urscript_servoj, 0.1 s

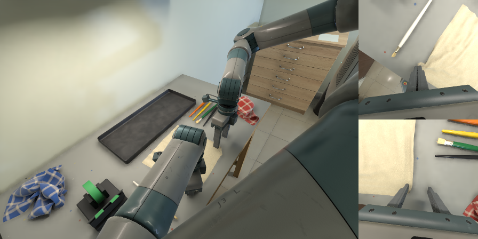R joints 65 11 -104 115 -121 84 109, 378 42 793, 0 1 -100, -2 -100 -1, 65. L joints 51 64 -90 134 52 -77 -61, 355 311 799, 0 0 -100, 71 -70 0, 2. Torso joints 775. Base. Camera 194 531 1378, 48 -56 -67, -79 -61 -5
servoj([1.1260, 0.1891, -1.8088, 1.9989, -2.1124, 1.4682, 1.9054]) # right
rq_move(126) # right
servoj([0.8833, 1.1257, -1.5704, 2.3352, 0.9103, -1.3464, -1.0639]) # left
rq_move(251) # left
set_torso([0.775])
set_base([0.000, 0.000, 0.0000])

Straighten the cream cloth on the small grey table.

servoj([1.1271, 0.2214, -1.8168, 2.0235, -2.1169, 1.4717, 1.9012]) # right
rq_move(128) # right
servoj([0.8841, 1.1255, -1.5706, 2.3351, 0.9102, -1.3492, -1.0639]) # left
rq_move(255) # left
set_base([0.000, 0.000, 0.0002])
